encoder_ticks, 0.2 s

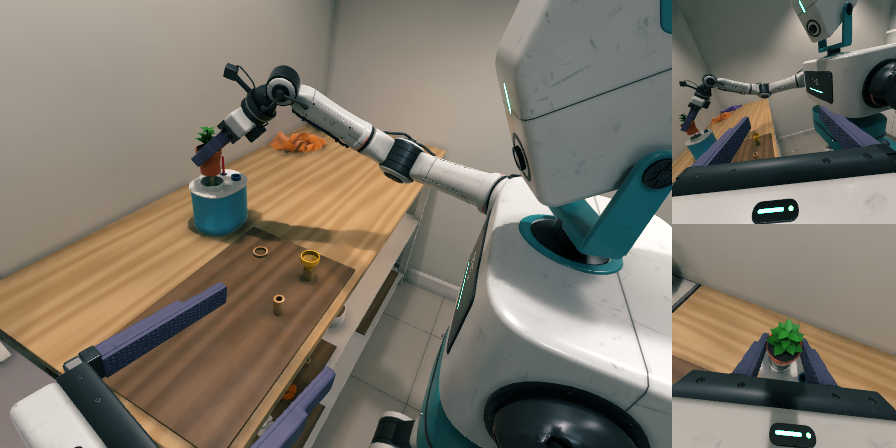R joints 80 26 -49 64 -128 75 15, 755 -208 207, 68 15 -71, 22 -98 0, 56. L joints 22 46 16 110 -37 97 -46, 312 212 302, -19 -98 -7, -98 20 -5, 128. Torso joints 273. Base. Camera 189 394 590, 29 -77 -57, -90 -42 12
2958,2340,1490,2782,590,2897,2218,56,2302,2571,2232,3296,1632,3152,1525,128,273,0,0,2048

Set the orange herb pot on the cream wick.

2954,2342,1490,2786,589,2896,2220,45,2302,2571,2232,3296,1632,3152,1525,128,273,0,0,2048
